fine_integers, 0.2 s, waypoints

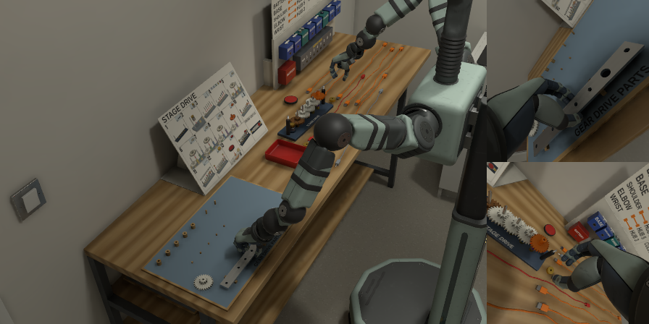R 495 -273 150, -1 0 -100, 98 -19 -1, 29, tips 13 19 104, 20 60 105, 5 61 105, -8 34 56. L 390 559 24, 0 0 -100, -100 -1 0, 27, tips 12 -19 104, 20 -59 105, 5 -59 105, -9 -36 47. Base. Camera -241 1445 1203, 46 -64 -62, -84 -53 -7
49519,-27277,14984,-24246,-19926,165,2874,1277,1907,10412,1968,6020,10545,548,6061,10497,-817,3375,5584,38989,55907,2410,-22362,22051,62,2713,1249,-1896,10415,2000,-5867,10480,503,-5871,10526,-865,-3593,4732,0,0,0

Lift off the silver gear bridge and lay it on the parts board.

53949,-24107,14725,-23338,-20951,7,2963,1290,1858,10445,1976,6054,10551,546,6095,10505,-816,3378,5610,39012,56113,3663,-22567,21868,64,3771,1249,-1196,10415,2000,-6467,10480,503,-6571,10526,-865,-3493,4932,1,2,-2
